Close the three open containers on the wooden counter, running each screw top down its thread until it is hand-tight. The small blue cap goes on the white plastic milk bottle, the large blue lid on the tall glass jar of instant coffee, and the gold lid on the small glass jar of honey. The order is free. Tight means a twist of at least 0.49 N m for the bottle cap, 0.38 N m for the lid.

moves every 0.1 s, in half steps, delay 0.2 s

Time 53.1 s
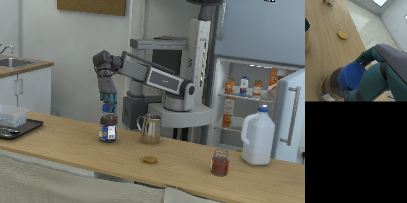C515 R461631695499600500540500408057t515511623i524582623m505583623r492529564l483531557e462589736

R501518497500552500500
R499518498500568500500
R500516500502574499500
R500516500502574499500
R500516500503574501500
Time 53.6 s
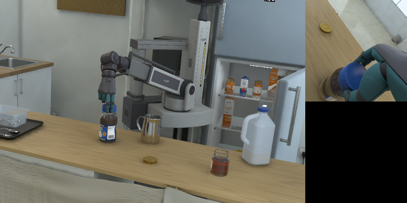C515 R461631695499600501500501400057t513511622i524582623m506584623r492529564l483531556e470589739

R500518500503574501500
R502518499502576499500
R502516499500576500500
R500518500502576499500
R502518499502574499500
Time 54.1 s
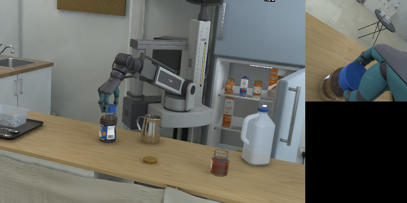C515 R461631695501600502439502421057t513512622i525583623m506584623r492529564l483531556e485590738

R501518497501574497500
R501518497501574497500
R501518497501576497500
R502518499501576497500
R502518499501576497500
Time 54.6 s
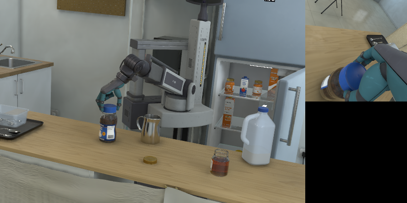C515 R460631695503600500403503475057t513511622i525582623m506584623r492529564l483530556e494589727

R501518497501574497500
R501518497499568498500
R501518497499562498500
R501518497501550497500
R501518497501536497500
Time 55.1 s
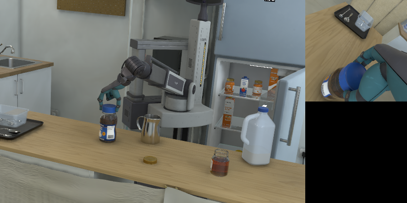C515 R460631695503600496407504537057t514511623i525582623m506584623r492529564l483530556e495589712

R501518497499520498500
hold
hold
R501512496503500497500t503532492i498482498m500481496r500500499
R501508496504500494500t501511499i499494500m500494499l500500501
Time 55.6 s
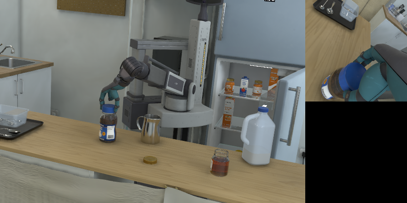C515 R460631695502600496418504557057t514511623i525582623m506583623r492529564l483530556e492589705

R501506496t500499500i500501500m500501500r499500500l499500500
R501502497r499500500l501500500
Ri500501500r500500499l501500500
R501498497t501500500m500501500r501500500l501500500
R501486497t501498500i500503500m500503500
R502472499500496500500t501494500i500507500m500507500r500500503l500500504
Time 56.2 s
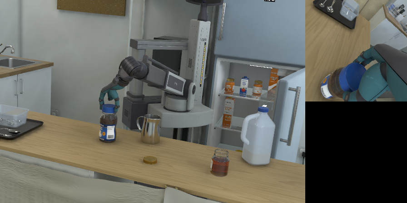C515 R460631695504600498418505557062t513509623i525584623m506586623r492529564l483530556e491588704

R502466499500476500500t501492499i500508499m500509500l500501508
R503470497501452502500t501491499i499509498m500510500r499501509l500500506
R503482497501426502500l500501509
R503496497501406502500t500496500m500503500r499501504
R504500499498396501500r500501503l500501505
